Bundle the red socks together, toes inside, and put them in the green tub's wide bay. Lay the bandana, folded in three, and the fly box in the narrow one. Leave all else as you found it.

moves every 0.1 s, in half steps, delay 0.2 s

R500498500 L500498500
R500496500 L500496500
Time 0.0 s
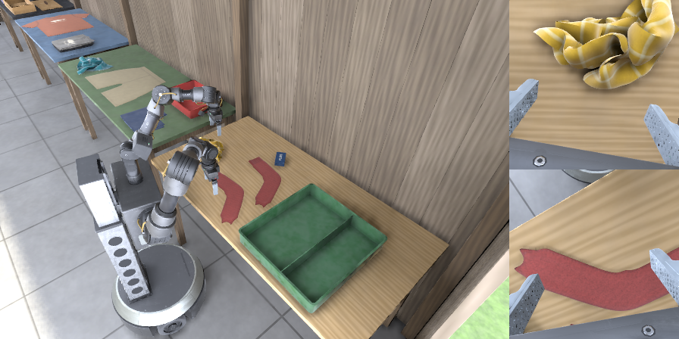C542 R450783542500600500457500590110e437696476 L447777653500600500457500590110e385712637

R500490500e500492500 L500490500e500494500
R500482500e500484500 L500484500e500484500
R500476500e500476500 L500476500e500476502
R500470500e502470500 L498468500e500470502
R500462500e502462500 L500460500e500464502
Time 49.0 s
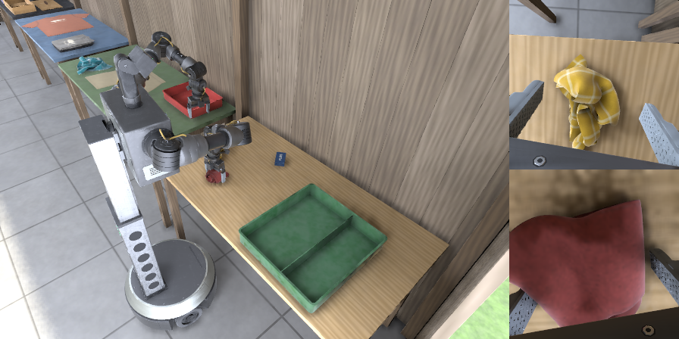C542 R449814591500600500577500436110e486713554 L422761670492598516587499550100e381663684

R501500498498500499460
R501500498498500499460
R501500498500500500460
hold
R501500498498500499460
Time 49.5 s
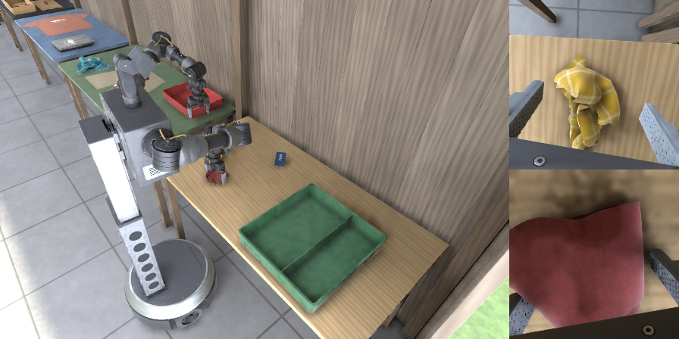C542 R449814591500600500577500436095e486714553 L422761670492598516587499550100e381663684

R501500498498500499490
R501500498498500499490
R501500498498500499490
R501500498498500499490
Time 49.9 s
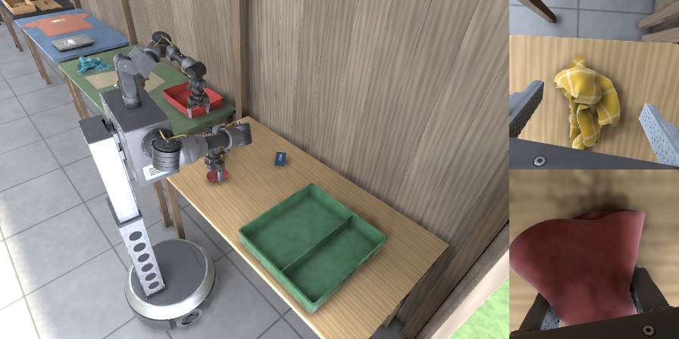C542 R449814591500600500577500436056e486714553 L422761670492598516587499550100e381663684

R501500498501500498493
hold
hold
hold
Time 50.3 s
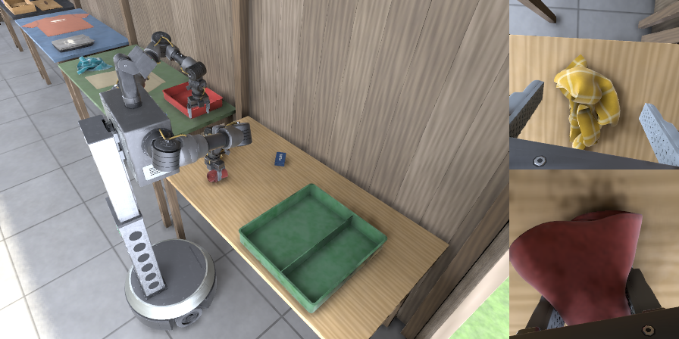C542 R449814591500600501577500436044e486714553 L422761670492598516587499550100e381663684

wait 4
R508456491
R517414485
R526390478
R528398471497502501500e538418474
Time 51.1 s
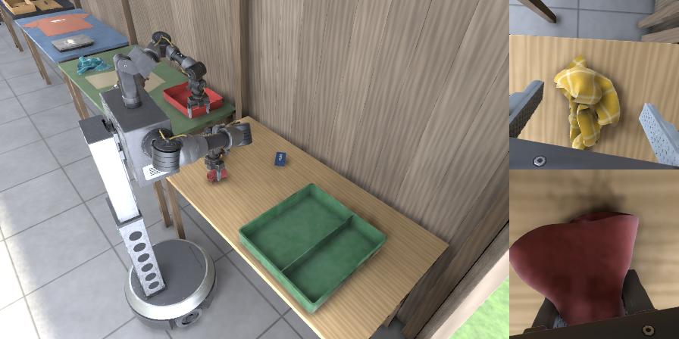C542 R450812590500600500577500436040e487713553 L422761670492598516587499550100e381663684

R539414461497506501500
R550436451500508500500
R565456439500512500500
R573472430499514502500
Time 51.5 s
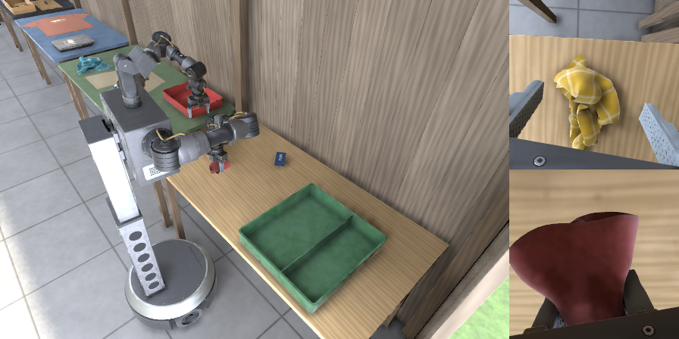C542 R456793585500600500575500434040e495697547 L422761670492598516587499550100e381663684

R579482425499514502500
R579486422500514500500
R581486421498516499500e543478399
R581486421498516499500
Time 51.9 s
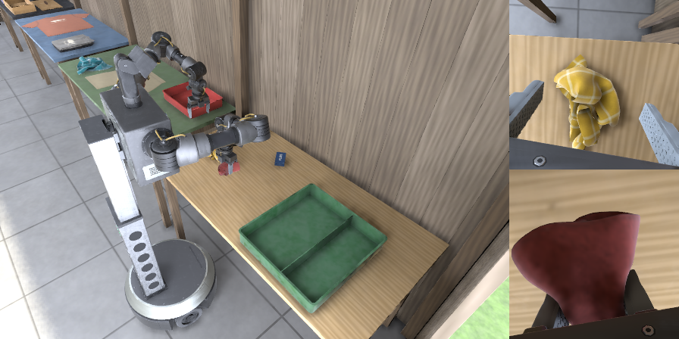C542 R469787572500600500569500428040e506692531 L422761670492598515587500550100e381663684

R578486422500516500500
R578486422500516500500
R581486421500516500500
R581486421498516499500
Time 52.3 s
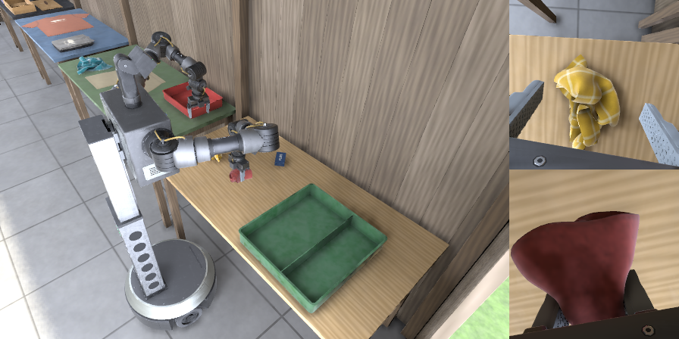C542 R485784556500600500561500421040e514688509 L422761670492598515587499550100e381663684

R580486423498516499500e504486401
R580486423500516500500e499484402
R579490425500514500500e494488413
R581492421500514500500e490492415
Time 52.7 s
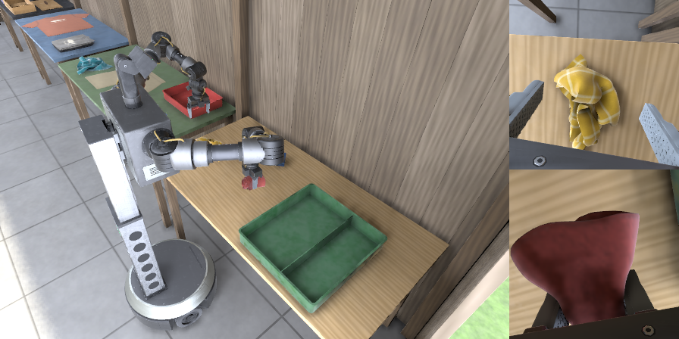C542 R502782540500600500552500415040e516686488 L422761670492598516587499550100e381663684

R581498421500512500500e488500423
R583498423500512500500e487502432
R581500421498510499500e487498442
R581504421498508499500
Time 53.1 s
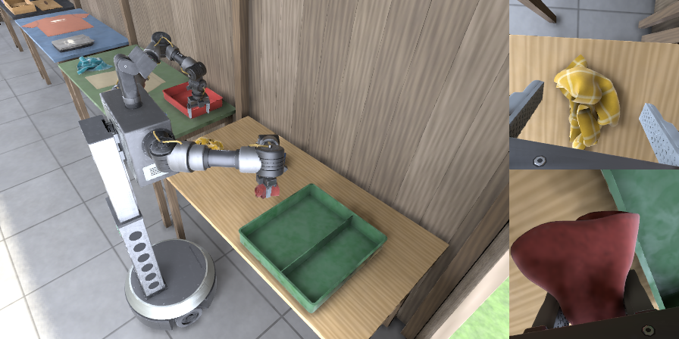C542 R517781525500600500544500410040e514685470 L422761670492598516587500550100e381663684

R579508425501508498500
R576514425500508500500
R569530433498506499500
R561546442498504499500
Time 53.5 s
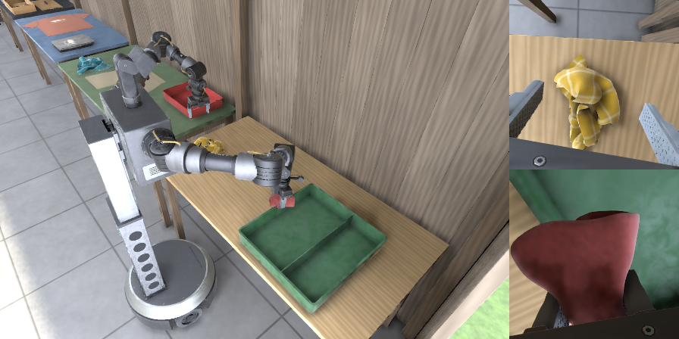C542 R534782509500600500538500408040e512685460 L422761670492598516587499550100e381663684

R545566455
R533576471501502498500
R518582483
R511578490
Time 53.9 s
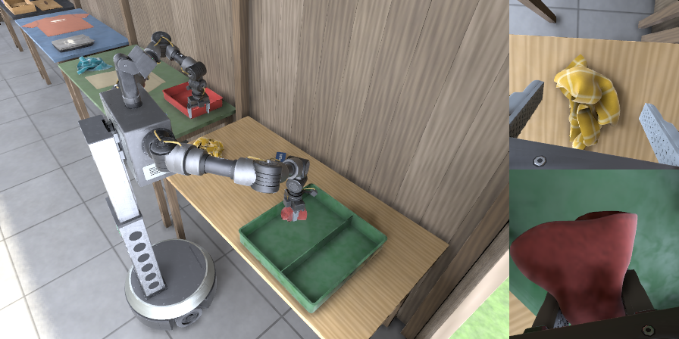C542 R546791497499600500535500406040e511690458 L422761670492598516587499550100e381663684

R505574496
R501566498
R499542502
hold
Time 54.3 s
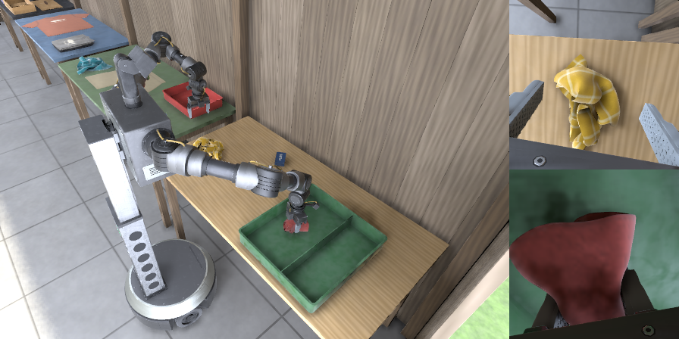C542 R549807494500600500535500406040e512700462 L422761670492598516587499550100e381663684

hold
hold
hold
R500498500500500500539
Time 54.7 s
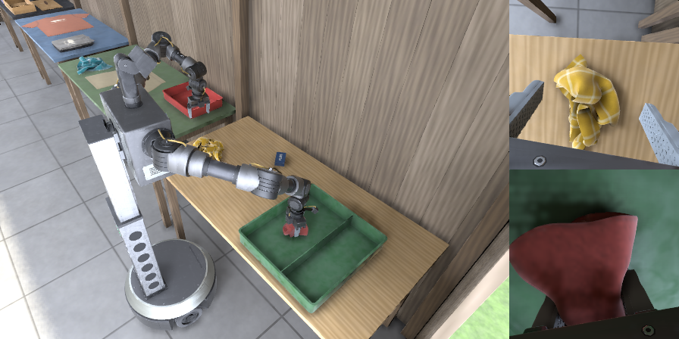C542 R549813495500600500535500406040e512704464 L422761670492598516587499550100e381663684

hold
hold
hold
hold
hold
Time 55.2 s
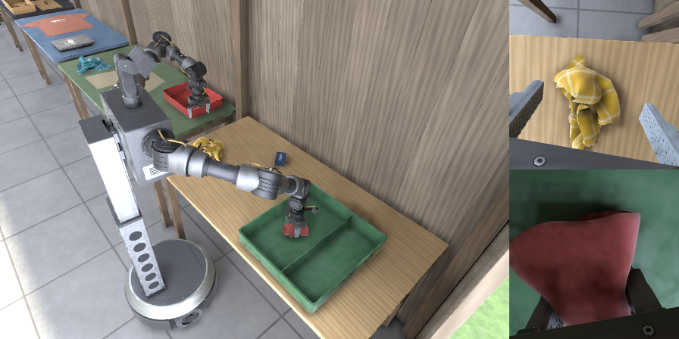C542 R549813495500600500535500406055e512704464 L422761670492598516587500550100e381663684

R500490500500500500497e502486501
R500452500500500500490
R501410503500502500505
R496392507499504502509 L497504501497500498500
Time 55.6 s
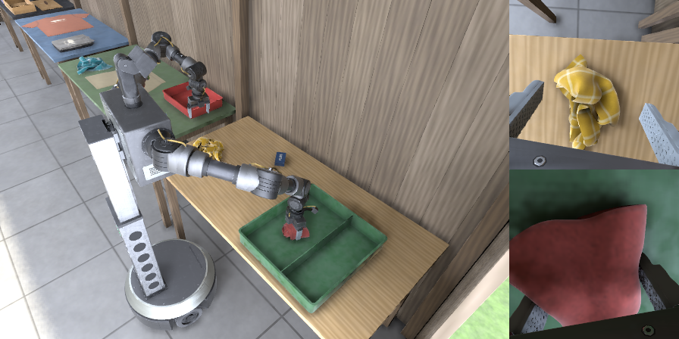C542 R549812494500600500535500406070e512701463 L422761670492598516587500550100e381663684

R490398512500508504490 L492512502495500497460
R482416524499514509479 L488524504492498495460
R477430535499522513500 L487536506488498492460
R471446548498528518500 L483548508485498490460
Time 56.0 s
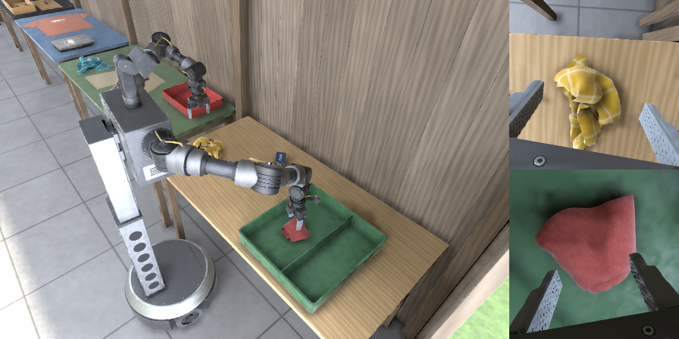C542 R548794496500600500532500405064e512692459 L422762670493599514587499550100e380664685

R467456555499532521500 L478556508483498489461
R465462558499534523500 L477560507481498488500e434568524
R464464556498534522500 L477558507481496488500
R464464556499534521500e507480540 L476558508481496488500
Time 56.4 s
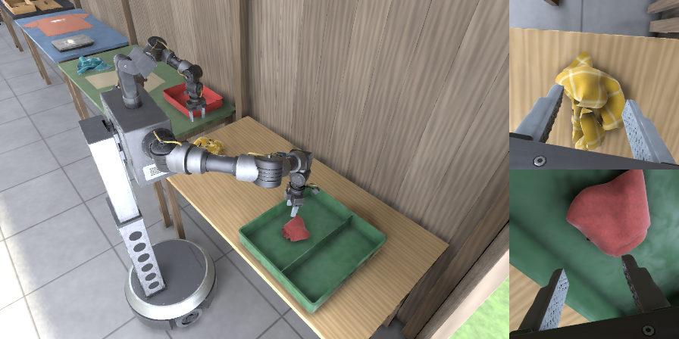C542 R543783504489599501514502401057e513688463 L418772672498600504586500551054e371672689

R464462556499536521500e506474535 L477558507480498487500
R466462557500536522500e504472534 L477558507480498487500
R468466551499532521500e503480528 L477554507481496488500
R478476534499520513500 L485534505
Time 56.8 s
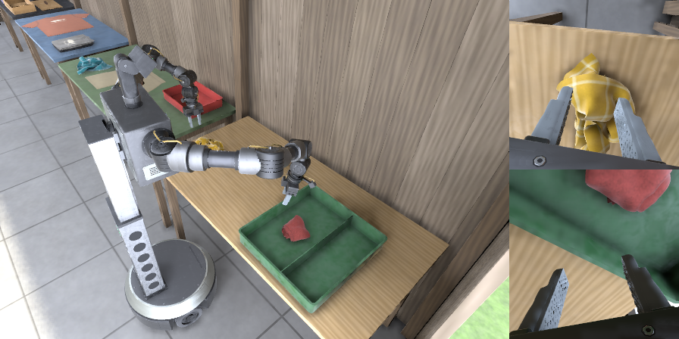C542 R536776516475597504490502401057e514684471 L414784673506599491585500553044e358684692

hold
hold
R502500497502500501500 L502496497501500498500
hold
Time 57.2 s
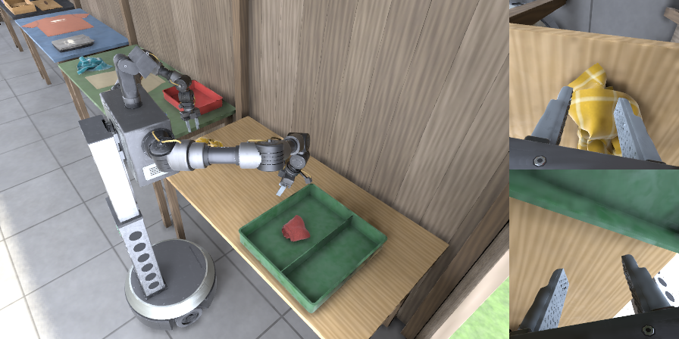C542 R531771523467594508475499403057e515682475 L411792674511598483584500555044e352690693

hold
hold
hold
R500496500
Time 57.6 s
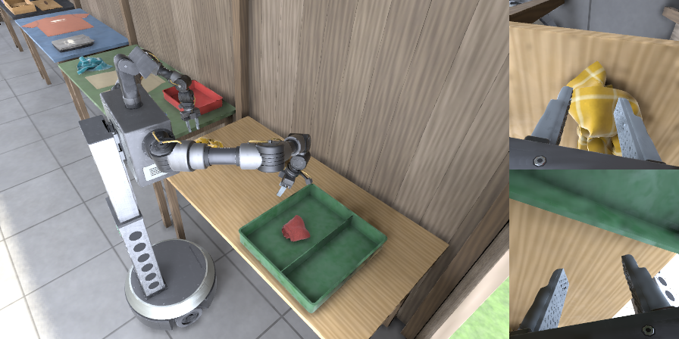C542 R532772523467594508474500403057e515682475 L411792674512598483584499555044e351690693

hold
hold
hold
L506536490496502500500
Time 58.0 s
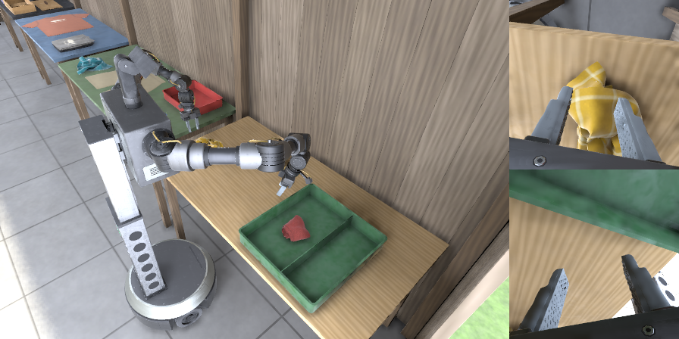C542 R532771523467594508475500403057e515682475 L411792674512598483584499555044e351690693

L514572478494504498500
L515588474494504498500
L514578478
L510566485e523552493
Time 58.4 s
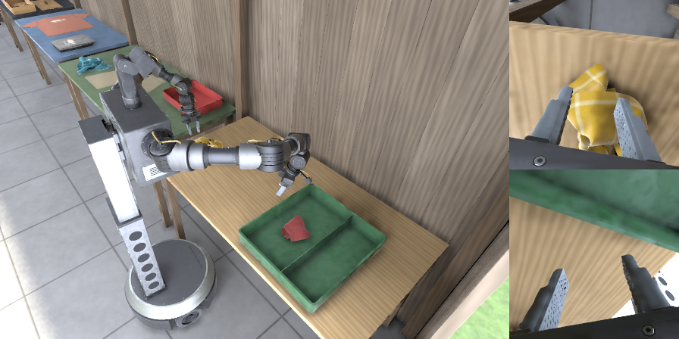C542 R531771523467594508475500403057e515682475 L412799672512597481585500553044e355694693

L506554490e516544494
L502532494
R500498500 L501514498
hold
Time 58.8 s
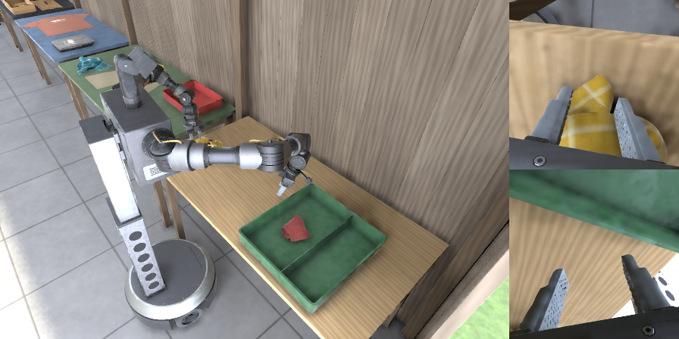C542 R532771523467594508475500403057e515682475 L414813668512597479585501553044e360704692

hold
L500498500500500500460
L500498500500500500460
L500498500500500500460
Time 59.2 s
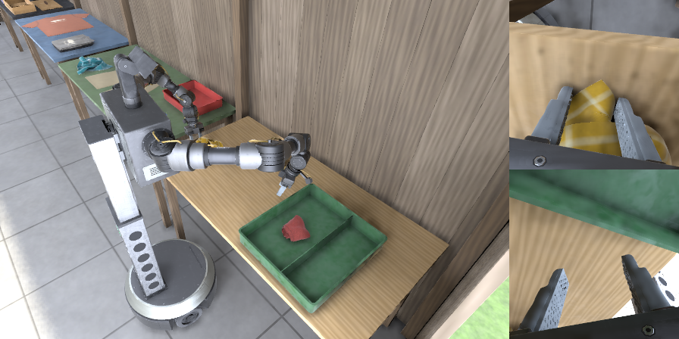C542 R532771523467594508475500403057e515682475 L415815668513597479585500553044e361705691

L498498499500500500460
hold
hold
hold
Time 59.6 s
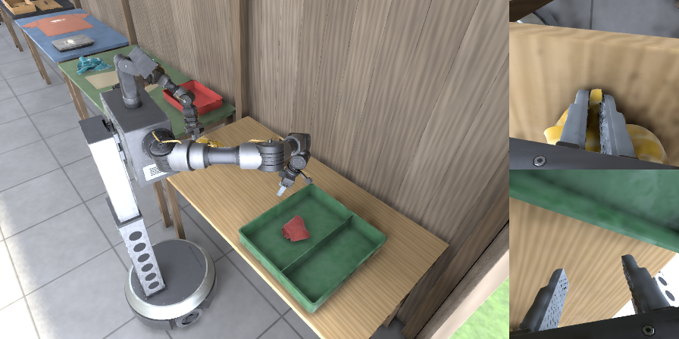C542 R532771523467594508475500403057e515682475 L414815668513597479585500553012e360705691

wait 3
L516460486500510500500
L530422472502520501500
L543396463503524502500
L542396460503526502500
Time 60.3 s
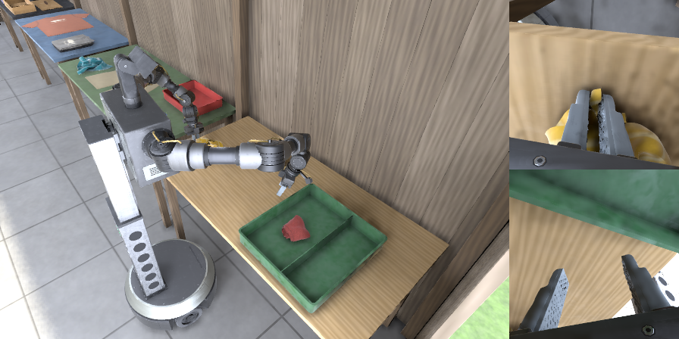C542 R532771523467594508475500403057e515682475 L415813667512597479586500551012e361704691

R498498499 L542400460503526502500e547440497
R495498504502502501534 L540404459503528502500e552436493
R489498510502504504500 L540410459503532502500
R484500514504506505500 L540414459503534499500
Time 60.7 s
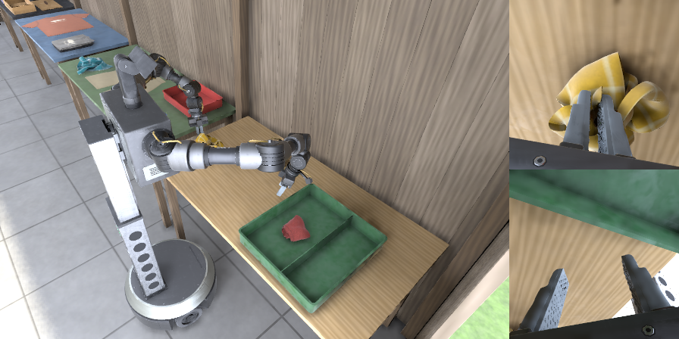C542 R532771523467594508475500403057e515682475 L423793660508598480593500536010e368693691

R478502519505508508500 L542422460503536499500
R473502523506510509500 L542426460506538499500
R469502526508512510500 L543428459506540499500
R469502526508512510500 L543430459506542499500
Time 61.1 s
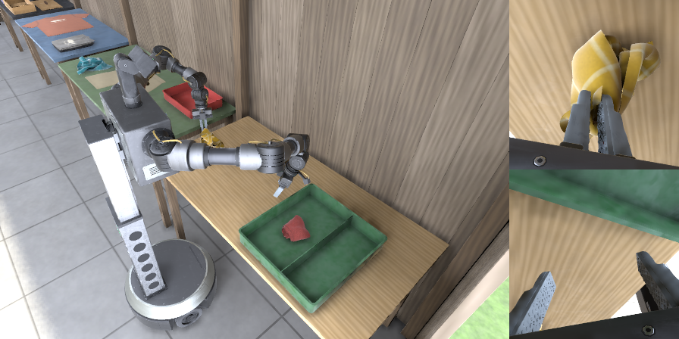C542 R529772525464593512471501404091e515683474 L431776652504598481599499514009e378682689

R469500526509512513500 L542430460506542499500e555442466
R471500527509512513500 L542430460504540498500e555440459
R471502527507512512500 L540430459504540498500
R469502526508512510500 L540430459504540498500
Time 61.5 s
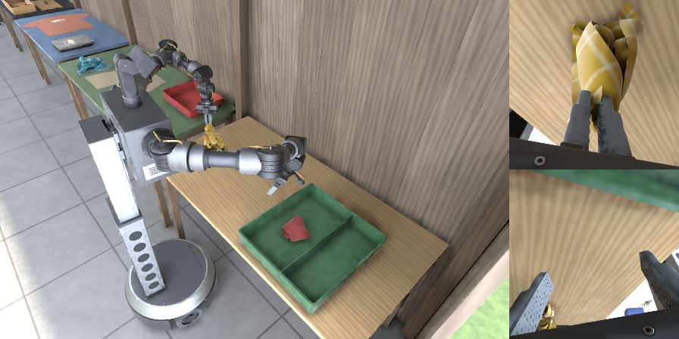C542 R523772531459589520463504407091e515686472 L440762644500599485599498485009e390671683

R469500526508512510500 L542430460506542499500
R469500526508512510500 L542430460506542499500
R471500527508512510500 L543430459506540499500
R469502526509512513500 L541430458506540499500
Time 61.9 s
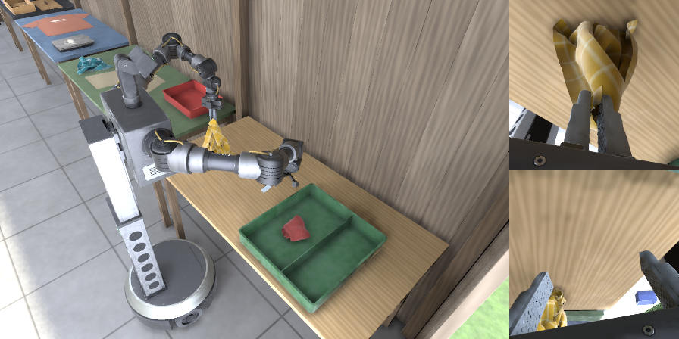C542 R517773536455585528455505411091e514691469 L448749636497599488591497458009e399660674

R469502526509512513500 L540430459505540496500
R469502526508512510500 L542430460505540496500e527434432
R468502527508512510500 L540428464506540499500e521424423
R467500529510512511500 L537424464506540499500e516428423
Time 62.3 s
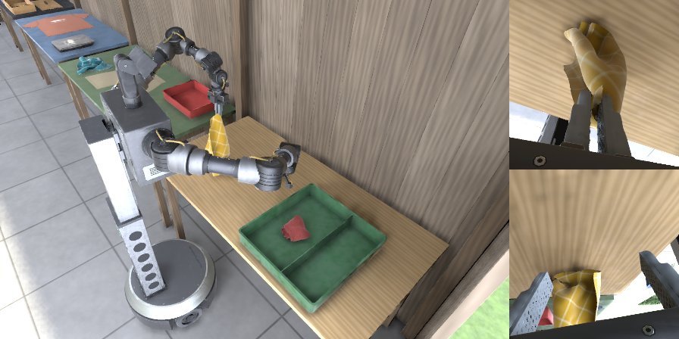C542 R510774542450579537446506416091e513696465 L458734627496600493573498432008e408646660

R466500531509514513500 L529418469504534498500
R462502533510514514500 L524410477502530497500
R456504539512516515500 L513398487502524497500
R452504541513518518500 L506390494502522497500e467424436
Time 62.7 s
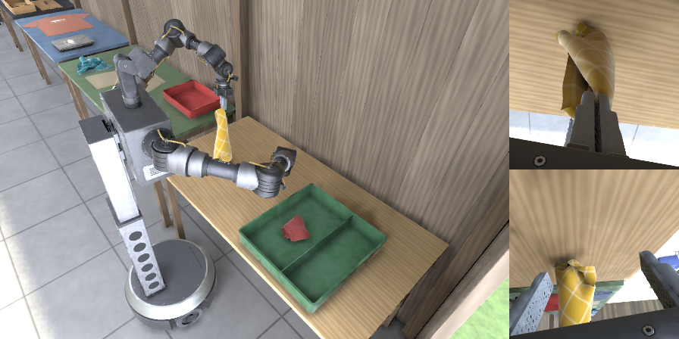C542 R505775547449573545440506420091e512700463 L464721621496600498555500416003e410636648

R451504542513520518500 L499384497501520498500e462422430
R450502541513520518500 L498382499501518498500e464432427
R450504541513520518500 L498382499501518498500
R451504542513520518500e488540492 L502384501501518498500
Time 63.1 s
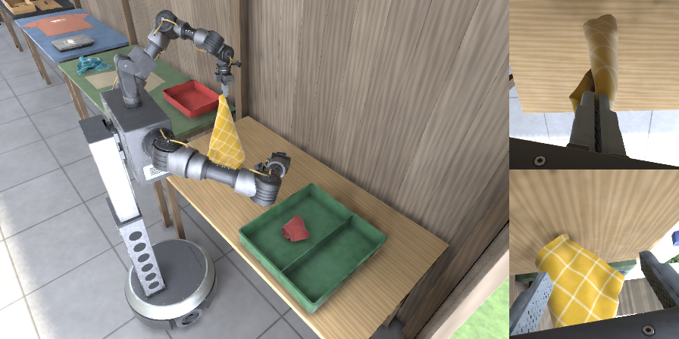C542 R496776555447564556430505428091e510708460 L466700619498600499541500409003e405622637

R450504544513520518500 L502382501501518498500
R454502542514518516500 L500392500501516498500
R469502526510512511500 L498428499501510498500
L500470500
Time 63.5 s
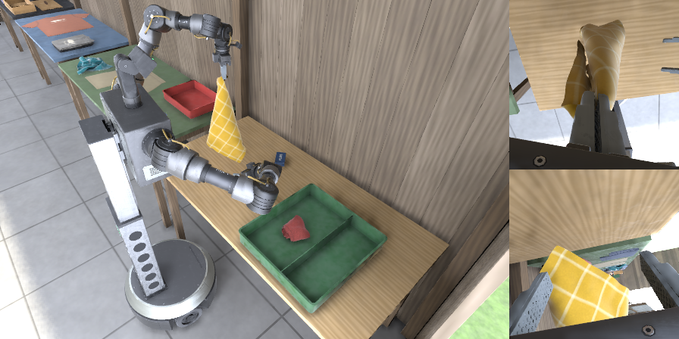C542 R486777564448552568421501439091e508716458 L466677619499600500529500404003e400612620

L501496503
hold
R501498503
hold
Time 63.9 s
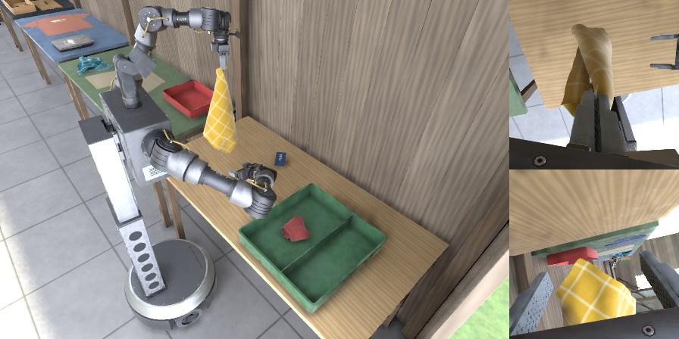C542 R482777567450547573418500443091e506720458 L466667618500600500525500403003e399610611

hold
R499498497 L498496496
L498498499
hold
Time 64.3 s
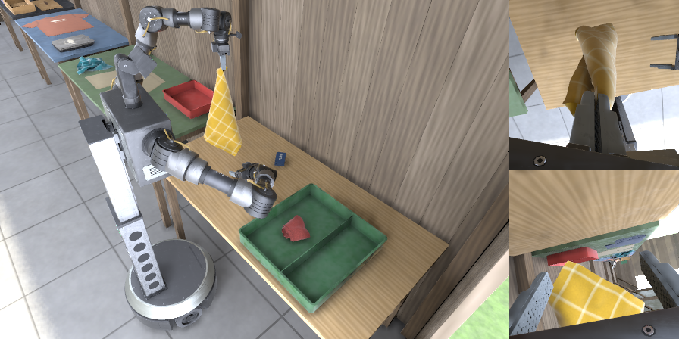C542 R482777567450547573418500443091e506720458 L466668619500600500525500403003e399610611

hold
hold
hold
hold
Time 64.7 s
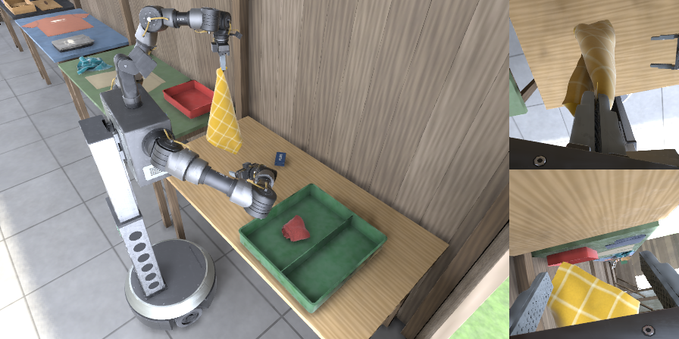C542 R482778567450547573418500443091e506720458 L466668619500600500525500403003e399610611

hold
hold
hold
hold
